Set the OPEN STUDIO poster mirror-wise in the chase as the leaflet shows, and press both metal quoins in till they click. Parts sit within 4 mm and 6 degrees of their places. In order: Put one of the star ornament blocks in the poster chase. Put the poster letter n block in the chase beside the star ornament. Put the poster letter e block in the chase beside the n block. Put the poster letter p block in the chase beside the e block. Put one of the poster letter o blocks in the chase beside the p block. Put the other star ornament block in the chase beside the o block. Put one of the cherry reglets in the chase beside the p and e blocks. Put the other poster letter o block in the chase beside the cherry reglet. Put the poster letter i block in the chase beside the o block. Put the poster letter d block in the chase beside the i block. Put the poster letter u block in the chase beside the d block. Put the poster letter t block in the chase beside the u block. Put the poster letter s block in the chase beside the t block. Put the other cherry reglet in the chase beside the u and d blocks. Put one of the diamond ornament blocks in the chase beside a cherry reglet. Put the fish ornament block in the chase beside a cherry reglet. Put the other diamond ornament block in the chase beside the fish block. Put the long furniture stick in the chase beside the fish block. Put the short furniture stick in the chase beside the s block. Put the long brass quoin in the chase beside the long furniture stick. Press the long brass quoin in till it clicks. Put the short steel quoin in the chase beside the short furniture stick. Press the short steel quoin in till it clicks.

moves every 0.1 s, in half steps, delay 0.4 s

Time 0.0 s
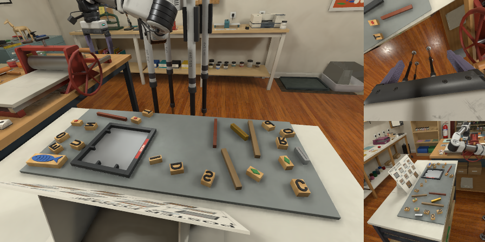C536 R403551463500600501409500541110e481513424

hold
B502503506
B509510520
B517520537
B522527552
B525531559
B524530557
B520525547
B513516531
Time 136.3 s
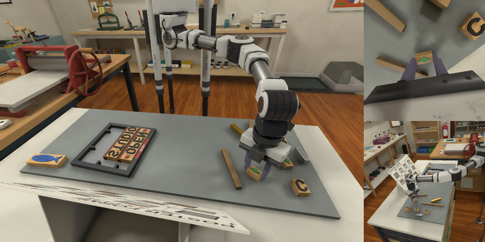C536 R547609331499600500569501427041e552543420

R394468553500486500500
R386486557502486501500
R384498556502484501500
R384502556502484501500
R383502558501484503500
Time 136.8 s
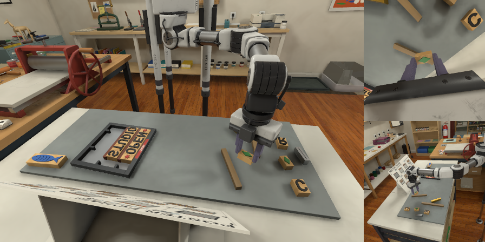C536 R535593337500600499573500432041e557534426

R383502560501486503500e490506488
R383502558502486501500
R383502558502484501500
R384500556500484500500
R383500558499486502500
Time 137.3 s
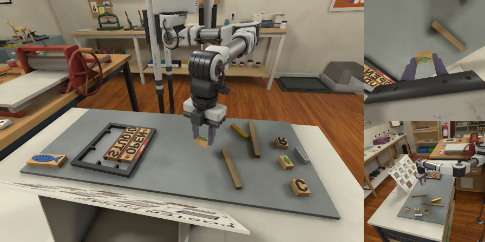C536 R507592351500600500581500441041e557532426

R383502558499486502500
R384500556502484501500
R386500557502484501500
R386502557499484502500
R385506559499486502500
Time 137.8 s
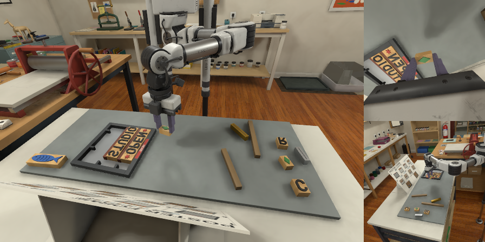C536 R474593368499600500589501454041e548531417

R389512556500486500500
R405526547500488500500e427516461
R426536536499490502500
R452538524501494503500
R473530513500496500500
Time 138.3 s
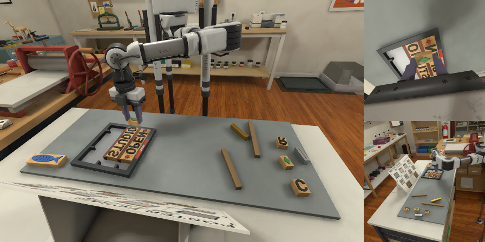C536 R447593382499600500594501466041e533529407

R487518506500498500500
R496508500
R500504500
hold
hold
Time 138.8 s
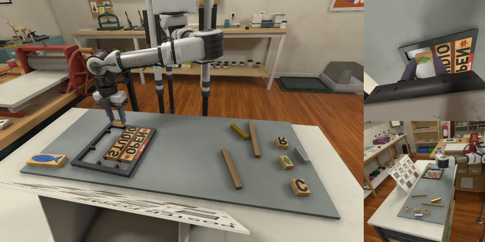C536 R429602391500600501597501474041e518534400

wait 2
R503510499
R504520500
R504528500
R502528501
R502522501
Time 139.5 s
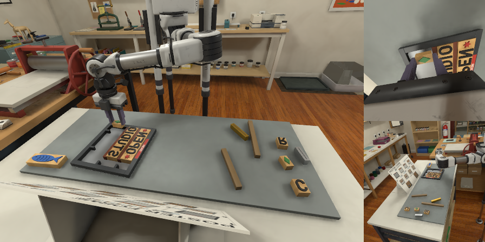C536 R429602391499600501597501474041e518534400

R502512501
R503504503
hold
hold
hold
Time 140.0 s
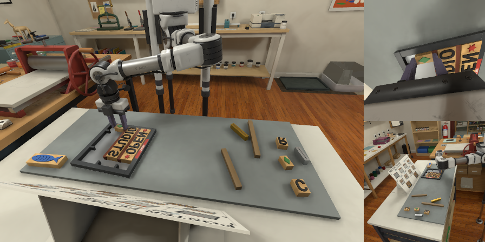C536 R430608391499600501596501474041e519537399

R502500501500500500510
R500500500500500500504
hold
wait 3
R500492500
R500476500
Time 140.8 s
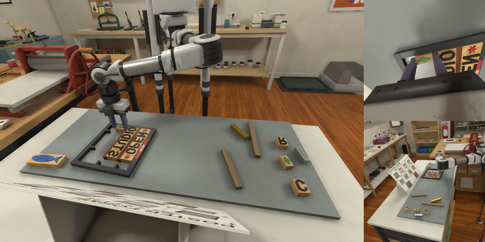C536 R430609391499600501597501474041e519538400

R495458496500504500500
R483444489500512500500
R460444472500530500500
R428452449500554500500
R406468432500570500500
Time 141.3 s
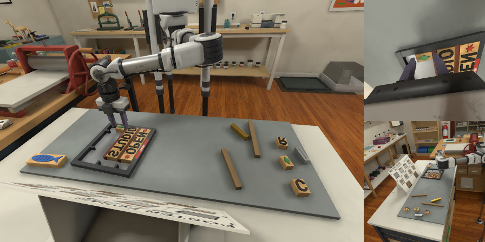C536 R430606391499600501596501474045e519536400

R398484426500578500500
R396494424500580500500
R395498423500580500500
R395502423497580501500
R396510424497580501500
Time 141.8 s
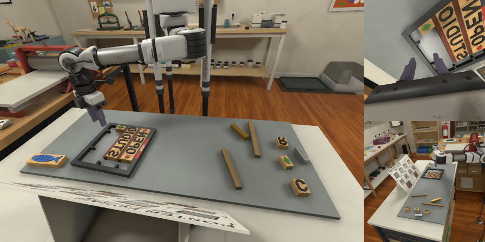C536 R414594379499600501577501436045e505532396

R406522432497572501500
R423538445497558501500
R447544460497542501500
R470538473498526499500
R486528486498512499500
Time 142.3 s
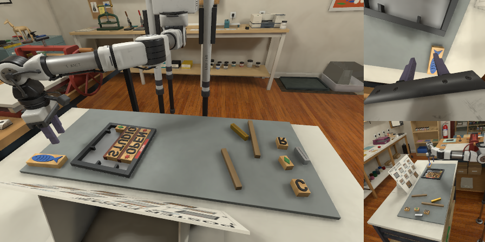C536 R387595359500600502515502401045e472535396

R494516493497504501500
hold
hold
hold
hold
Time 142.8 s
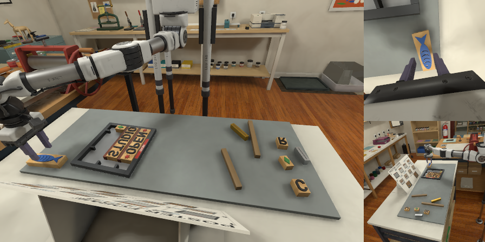C536 R376604352500600502487502401045e450541403

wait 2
R498510499500500500506
R498520499
R498526499
R498526499
R500522500
R500516500
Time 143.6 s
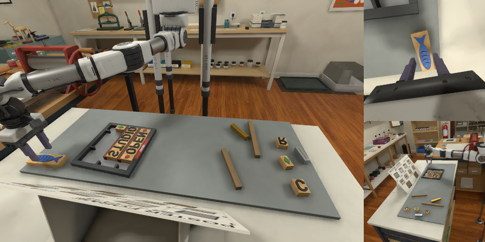C536 R376605352500600501487501401045e450541403

R501508498
hold
R500500500
hold
hold
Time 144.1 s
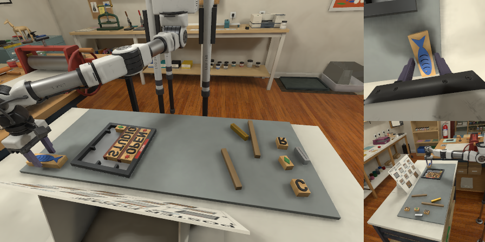C536 R376611352500600501487501401051e449544404

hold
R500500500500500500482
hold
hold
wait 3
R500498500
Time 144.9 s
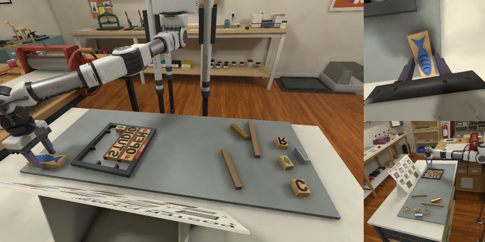C536 R376611352500600501487501401042e449545404

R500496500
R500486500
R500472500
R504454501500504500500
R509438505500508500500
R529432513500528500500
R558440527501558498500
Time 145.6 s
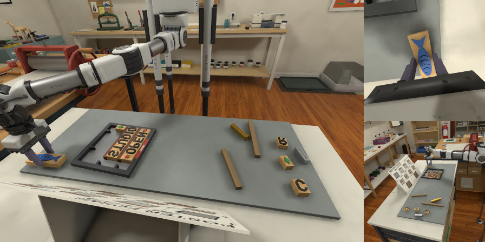C536 R376609352500600501487501401041e449544404

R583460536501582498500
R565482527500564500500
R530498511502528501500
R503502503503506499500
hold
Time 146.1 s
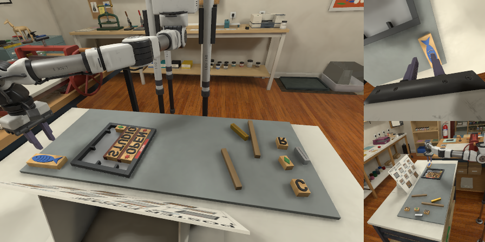C536 R387593357500600500451500413033e467534397

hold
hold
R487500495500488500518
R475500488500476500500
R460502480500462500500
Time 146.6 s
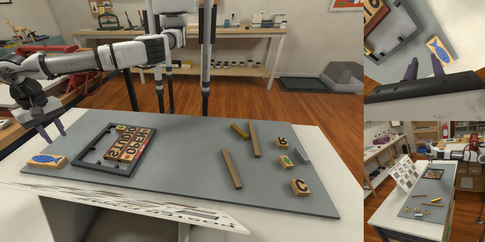C536 R390593358500600501440501420033e472534396

R452506475500450500500
R450528474499450502500
R457550477497460501500
R473554486498474499500
R488540493500486500500
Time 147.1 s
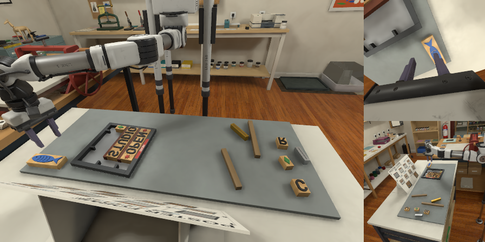C536 R383593354500600502463502407051e460535399

R495524496
R499510497
hold
hold
hold
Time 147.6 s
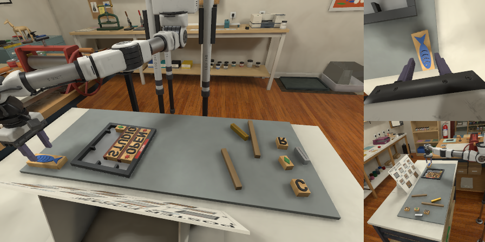C536 R377604351500600502484502401051e449541403

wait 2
R500510500
R499520502498500499500
R499526502
R500526500
R500522500
R500516500
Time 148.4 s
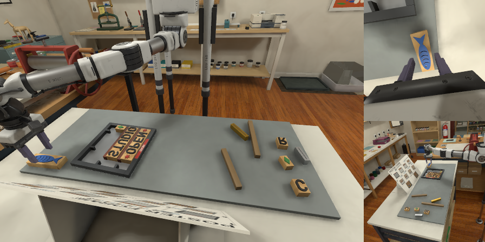C536 R377605351500600502484501401051e449541403

hold
hold
hold
R500500500500500500482
hold
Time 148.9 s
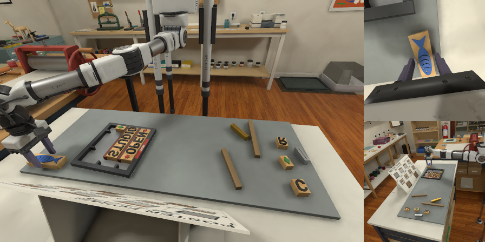C536 R377611351500600501484501401051e449544404

hold
hold
hold
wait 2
R500496500
R500486500
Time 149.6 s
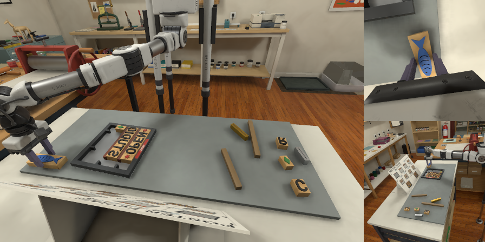C536 R377611351500600501484501401041e449544404

R500472500
R502454501500504500500
R507438505500508500500
R529434513500528500500
R558440527500556500500
R583458536502580501500
R593478542503590499500
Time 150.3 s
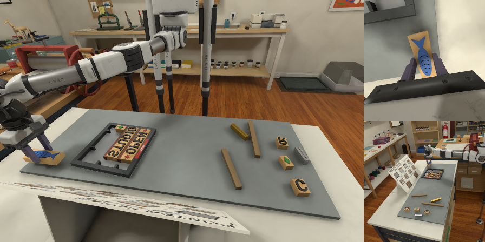C536 R377602351500600501481501402041e451540403

R594496545503594499500
R594500545503596499500
R596504546503596499500
R596510546501596498500
R587522542501588498500
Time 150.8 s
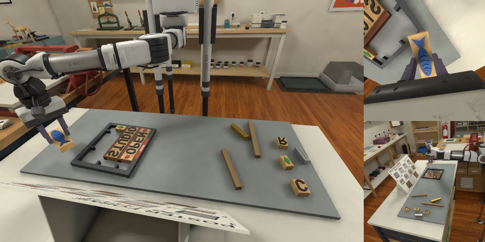C536 R395593359499600500429500429041e475534396

R571534534503572499500
R549540523503552499500
R531538514500532500500
R517526506500516500500
R507514503
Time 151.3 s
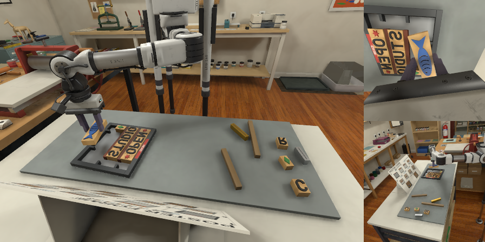C536 R420596372499600501401499510041e507535396

R502506501500502500500
hold
hold
hold
hold
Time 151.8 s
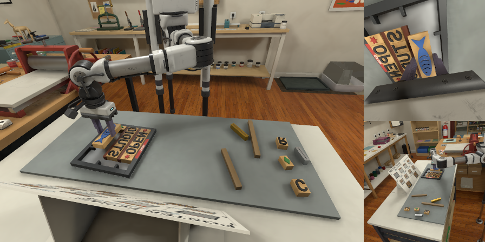C536 R424602374499600501403499526041e511538397

hold
R502510501
R504520500
R504526500
R503526499
R502520501e502516501
R503512503e502516501
R503506503e502510501
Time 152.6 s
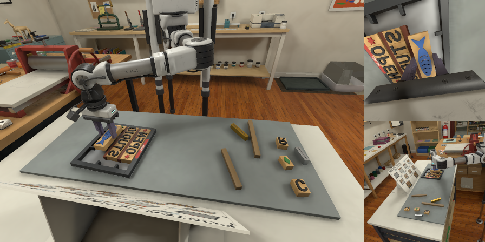C536 R425606374499600501403499526041e512540397

Re500500500
hold
hold
hold
R499500502500500500510
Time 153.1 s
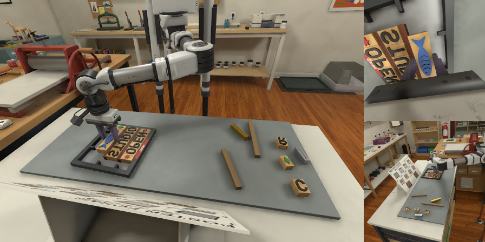C536 R425609374499600501403499526041e512543397

R500500500500500500504
R500490500
R500474500
R509456499500496500500
R523444496500492500500
R554442489500482500500
R591454481500468500500
R617470474500458500500
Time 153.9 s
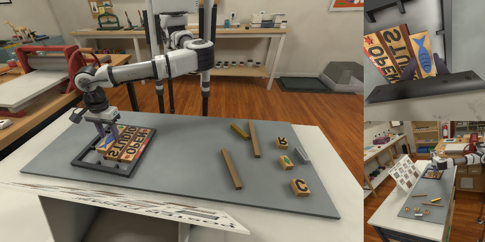C536 R426604374499600501403499525045e513540398

R629486472502454501500
R631496471502452501500
R631500471501452498500
R629500470501454498500e575504555
R629500470501454498500
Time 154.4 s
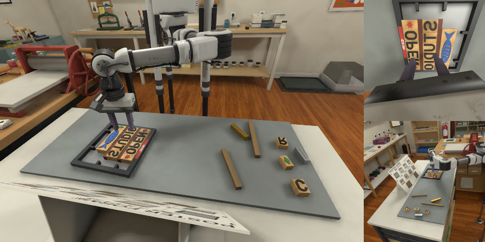C536 R446594369499600500400499500045e527534403

R631500471500454500500
R631500471500454500500
R631500471500452500500
R629500472501452498500
R629500472501454498500
